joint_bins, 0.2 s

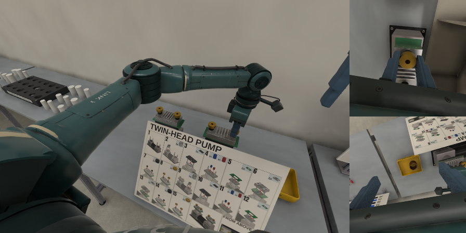R joints 136 34 -104 98 -51 98 -119, 394 -136 477, 0 0 -100, 0 100 0, 110. L joints 88 10 -91 65 89 -88 140, 547 32 214, 0 0 -100, -100 9 0, 29. Torso joints 449. Base. Head 29 40. Camera 104 41 606, 67 37 -64, 48 -88 0

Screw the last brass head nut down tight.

127 129 127 130 127 126 129 255 128 128 125 128 129 131 45 0 131 128 128 128 128 128
